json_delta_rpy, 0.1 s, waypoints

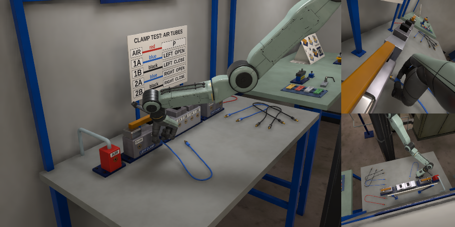R 668 -111 49, 19 -1 -98, -58 -80 -10, 1, tips 23 40 129, 24 68 132, 8 54 75, -13 52 67. Base. Camera 508 1103 689, 9 -92 -38, -100 -8 -2

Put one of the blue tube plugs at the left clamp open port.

{"arm": {"position": {"x": -11.9, "y": 8.5, "z": -2.6}, "rotation": {"roll": -0.5, "pitch": -1.0, "yaw": -3.5}, "grip": 0.04, "thumb": {"thumb_x": -1.2, "thumb_y": -2.2, "thumb_z": 0.0}, "index": {"index_x": 0.0, "index_y": 4.0, "index_z": -0.1}, "middle": {"middle_x": 0.0, "middle_y": 0.0, "middle_z": 0.6}, "ring": {"ring_x": 0.0, "ring_y": -1.0, "ring_z": 1.0}}}
